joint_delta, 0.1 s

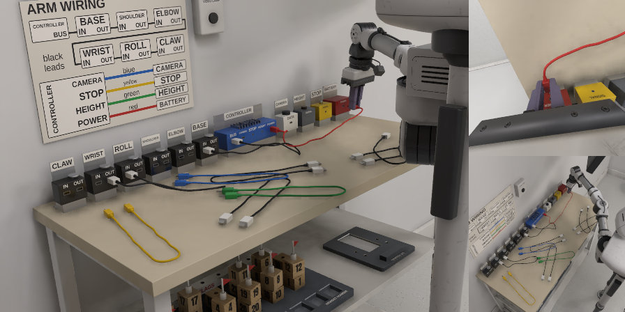R joints 65 97 -81 40 91 -94 -24, 765 -483 53, 14 0 -99, -1 100 0, 13. Torso joints 436. Base. Camera -255 920 460, 72 -63 -31, -67 -74 -6

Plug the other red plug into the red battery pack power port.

R493500500489499500496487
